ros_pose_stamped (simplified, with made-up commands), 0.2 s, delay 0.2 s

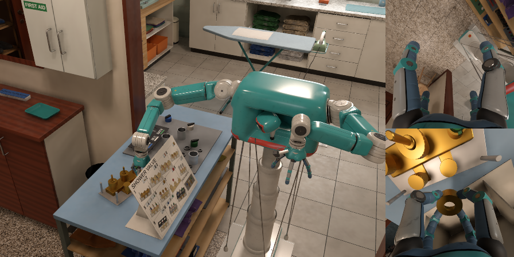R 393 -558 109, 1 -1 -100, -16 99 -1, 38, tips 0 -26 123, 25 0 123, 0 25 123, -26 0 123. L 396 140 390, 0 0 -100, 0 -100 0, 126, tips 0 73 123, 73 0 123, 0 -73 123, -73 0 123. Base. Camera 1620 228 1348, -77 -33 -55, -40 91 2
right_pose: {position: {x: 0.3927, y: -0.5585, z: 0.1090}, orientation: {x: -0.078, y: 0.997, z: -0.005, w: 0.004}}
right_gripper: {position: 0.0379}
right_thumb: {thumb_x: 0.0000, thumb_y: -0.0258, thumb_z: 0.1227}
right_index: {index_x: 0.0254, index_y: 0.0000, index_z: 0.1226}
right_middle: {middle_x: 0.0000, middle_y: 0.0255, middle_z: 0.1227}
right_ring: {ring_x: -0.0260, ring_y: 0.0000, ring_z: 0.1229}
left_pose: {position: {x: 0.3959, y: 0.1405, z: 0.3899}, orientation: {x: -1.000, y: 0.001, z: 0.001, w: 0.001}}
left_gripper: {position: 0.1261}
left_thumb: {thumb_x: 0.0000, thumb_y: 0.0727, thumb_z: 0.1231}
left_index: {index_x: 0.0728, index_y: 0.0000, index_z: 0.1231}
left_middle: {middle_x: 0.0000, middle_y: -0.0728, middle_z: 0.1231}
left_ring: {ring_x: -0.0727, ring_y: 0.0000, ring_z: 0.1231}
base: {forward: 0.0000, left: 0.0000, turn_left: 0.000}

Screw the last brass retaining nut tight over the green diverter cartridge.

right_pose: {position: {x: 0.3509, y: -0.6065, z: 0.1505}, orientation: {x: -0.280, y: 0.960, z: -0.004, w: 0.002}}
right_gripper: {position: 0.0234}
right_thumb: {thumb_x: 0.0000, thumb_y: -0.0031, thumb_z: 0.1117}
right_index: {index_x: -0.0054, index_y: 0.0000, index_z: 0.1056}
right_middle: {middle_x: 0.0000, middle_y: -0.0064, middle_z: 0.1057}
right_ring: {ring_x: 0.0059, ring_y: 0.0000, ring_z: 0.1050}
left_pose: {position: {x: 0.3955, y: 0.1405, z: 0.3900}, orientation: {x: -1.000, y: 0.001, z: 0.001, w: 0.001}}
left_ring: {ring_x: -0.0728, ring_y: 0.0000, ring_z: 0.1231}
